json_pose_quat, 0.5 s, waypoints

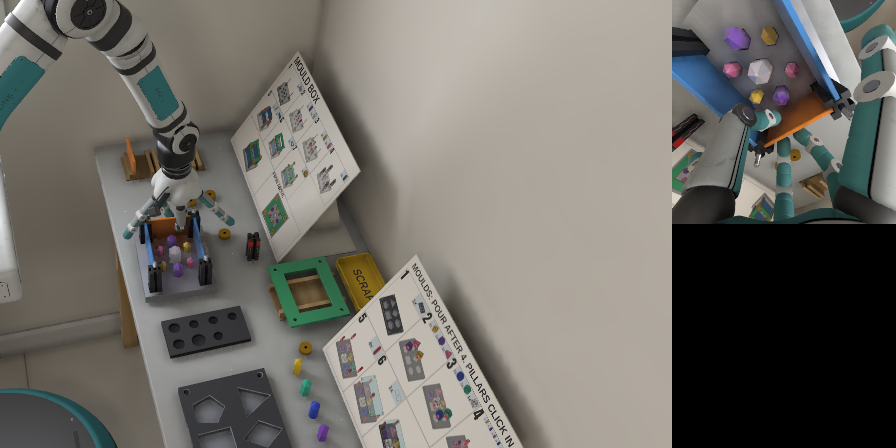R 489 185 72, 2 1 -100, 7 100 1, 24, tips 0 -20 146, 108 -35 133, 12 16 147, -12 16 146, -109 -36 132. Base. Camera 204 -952 1335, 36 60 -72, 92 -36 15
{"arm": {"position": [0.489, 0.185, 0.072], "rotation": [0.007, 0.036, 0.999, 0.005], "gripper": 0.024, "thumb": [0.000, -0.020, 0.146], "index": [0.108, -0.035, 0.133], "middle": [0.012, 0.016, 0.147], "ring": [-0.012, 0.016, 0.146], "little": [-0.109, -0.036, 0.132]}, "base": [0.000, 0.000, 0.000]}

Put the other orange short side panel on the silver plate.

{"arm": {"position": [0.480, 0.218, 0.117], "rotation": [0.003, 0.142, 0.990, 0.007], "gripper": 0.025, "index": [0.113, -0.036, 0.129], "middle": [0.012, 0.016, 0.146], "ring": [-0.012, 0.017, 0.146], "little": [-0.113, -0.036, 0.129]}}
